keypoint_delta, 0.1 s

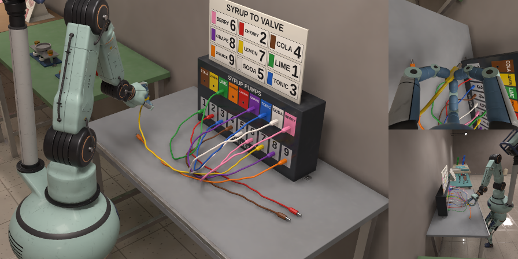R -190 919 1721, 33 59 74, 91 -40 -8, 12, tips 0 -16 132, 9 5 130, -13 8 132. Base. Camera 1101, 0 52 85, 100 0 0

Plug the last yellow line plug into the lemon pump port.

R526467505534501485513510481t500510493i498498500m510488489
